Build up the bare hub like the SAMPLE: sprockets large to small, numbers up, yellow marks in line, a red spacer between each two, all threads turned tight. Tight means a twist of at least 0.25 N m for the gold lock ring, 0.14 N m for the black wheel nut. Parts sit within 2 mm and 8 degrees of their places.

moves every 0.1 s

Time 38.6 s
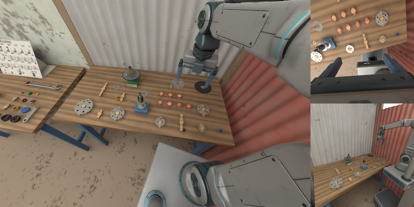C555 R540588338500600499593500464110e547517252 E521555

hold
B496500500
B485500500
B470500500
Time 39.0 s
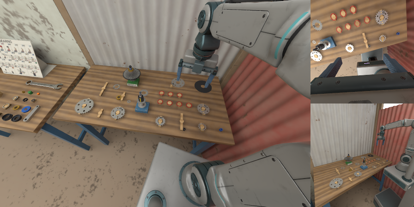C555 R540588338500600499593500464110e547517252 E521555

B456500500
B446500500
B440500500
B438500500
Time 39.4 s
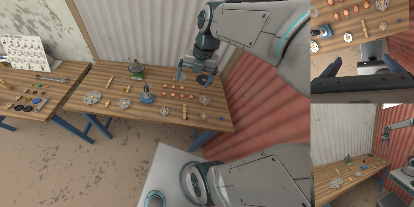C555 R540588338500600499593500464110e548517255 E521555

B440500500
B446500500
B455500500
B468500500
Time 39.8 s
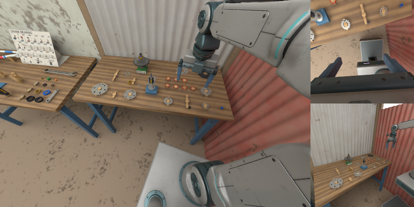C555 R540588338500600500593500464110e548517254 E521555

B483500500
B496500503
B501500509
B502500520
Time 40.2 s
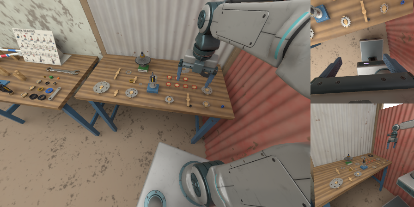C555 R540588338500600499593500464110e547517251 E521555

B500500532
B500500542
R499500500 B499500550
B500500558
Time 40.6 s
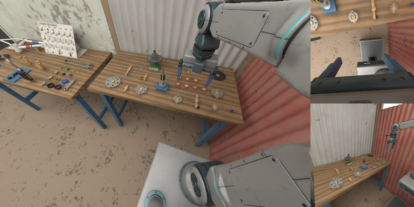C555 R540588338500600499593500464110e547517252 E521555

B500500565
B500500571
B500500576
B500500581
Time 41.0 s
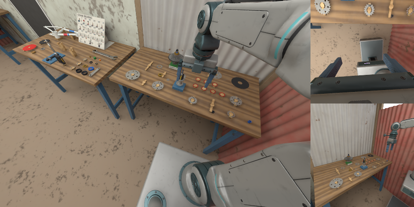C555 R540588338500600499593500464110e547517252 E521555

R499500500 B500500584
B500500586
B500500586
B500500585
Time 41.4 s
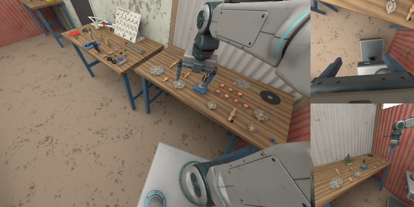C555 R540588338500600499593500464110e547517252 E521555

B500500582
B500500579
B500500574
B500500568
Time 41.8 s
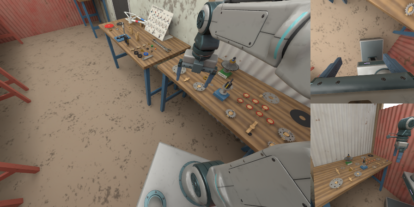C555 R540588338500600499593500464110e547517252 E521555

R501500500 B500500560
B500500552
B500500543
B500500534
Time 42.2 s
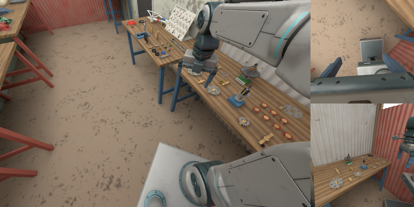C555 R540588338500600499593500464110e547517252 E521555

R501500500 B500500524
B500500514
B502500505
B509500500
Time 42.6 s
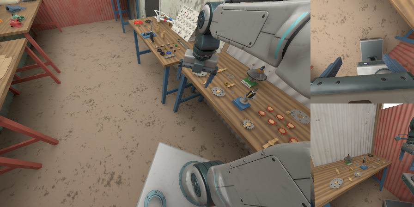C555 R540588338500600499593500464110e547517252 E521555

B521500499
B534500499
B546500500
R501500501 B555500500
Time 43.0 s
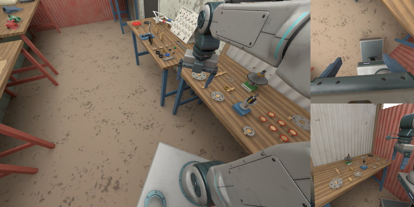C555 R540588338500600500593500464110e546517249 E521555

B562500500
B566500500
B568500500
B567500500
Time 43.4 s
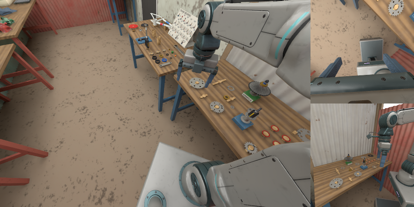C555 R540588338500600499593500464110e546517248 E521555

B563500500
B557500500
B549500500
B539500500
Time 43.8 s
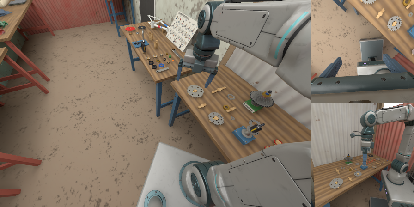C555 R540588338500600499593500464110e546517250 E521555

B527500500
B514500500
B504500497
B499500489
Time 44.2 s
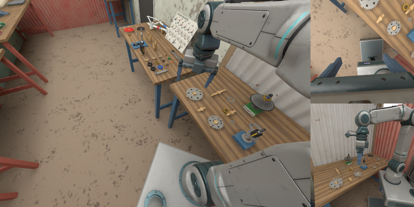C555 R540588338500600499593500464110e547517252 E521555

B499500477
B500500463
B500500451
R501500500 B500500442
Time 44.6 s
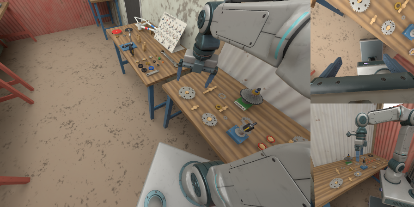C555 R540588338500600499593500464110e547517252 E521555

B500500435
R501500500 B500500428
B500500422
R501500500 B500500418
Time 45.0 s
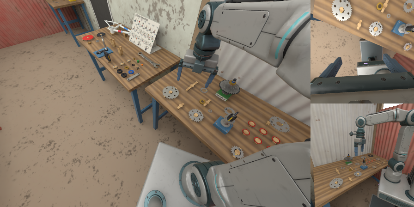C555 R541588338500600499593500464110e547517252 E521555

B500500417
B500500417
B500500419
B500500423
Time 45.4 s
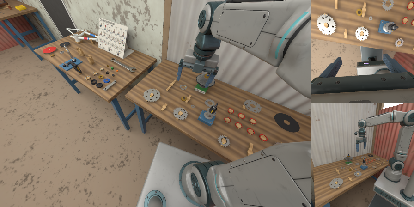C555 R541588338500600499593500464110e546517252 E521555

B500500429
B500500437
B500500446
B500500456
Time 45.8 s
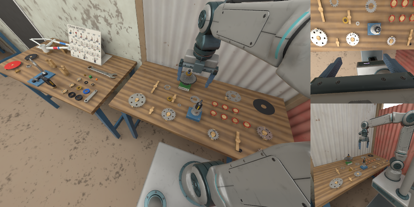C555 R541588338500600499593500464110e547517252 E521555

B500500467
R499500500 B500500478
hold
hold
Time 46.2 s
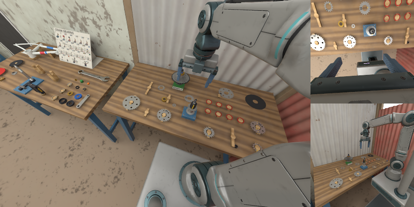C555 R541588338500600499593500464110e547517252 E521555

hold
hold
hold
hold
E493499
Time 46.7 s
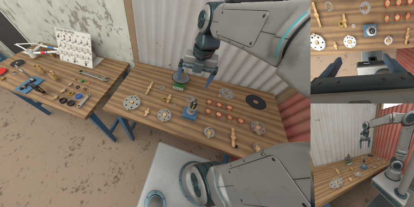C555 R541588338500600499593500464110e547517252 E521555

E471497
E439494
E413492
E404491
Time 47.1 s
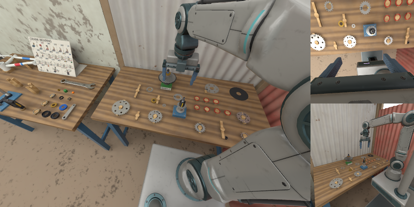C554 R520588344500600499598500482110e542517260 E510554

E418493
E447495
hold
hold
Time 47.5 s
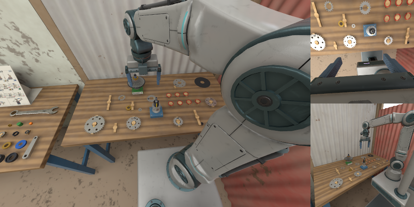C552 R488589344500600499599500510110e533518271 E494552

hold
hold
hold
hold
R510500508500504500500
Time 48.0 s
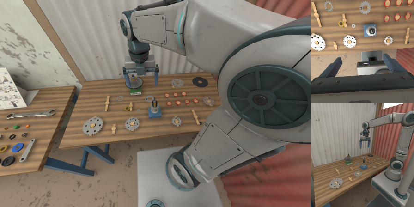C552 R487589344500600499599500511110e532518271 E493552

R522501516500508500500
R533507525500512500500
R539513529500514500461
R542518532500515500500
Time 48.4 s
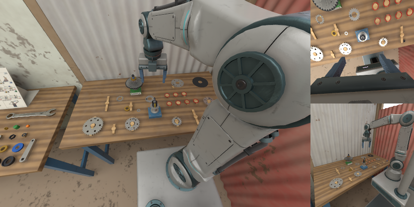C552 R501592355500600499600500493075e531518274 E493552

R543520532500515500500
R543520532500515500500
R542521531501515500500
R542522532501515499500
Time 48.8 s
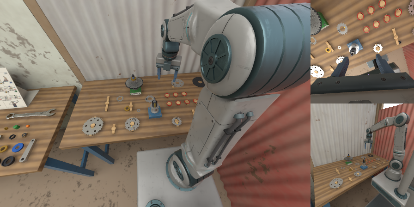C552 R518601368499600499596500472071e529519283 E493552

R542522531500515499500
R542522531500515500500
R542523531501515500500
R541524531501515500500
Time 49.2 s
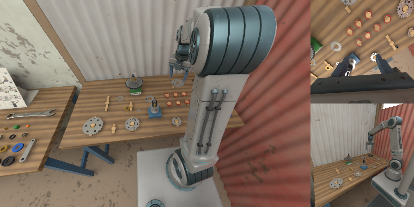C552 R536610380500600499588500452071e528522297 E493552

R541524531500515500500
R541525531500515500500
R541525530501515499500
R540525530501514499500
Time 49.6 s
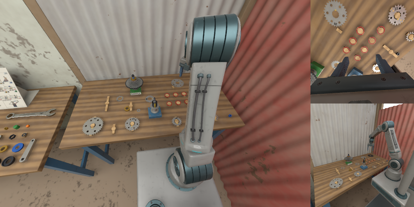C552 R552621393500600499575500434071e529529313 E493552

R540525530500514500500
R541526530500515500500
R540526530501515500500
R539526529501515500500
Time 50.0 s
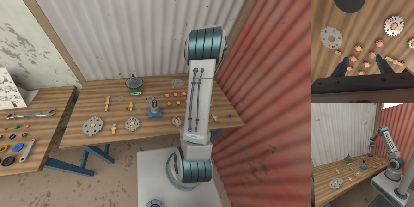C552 R569631406500600500559500420071e535540330 E493552

R539527529501515500500
R540528530500515500500
R539528529500515500500
R539529529501515500500
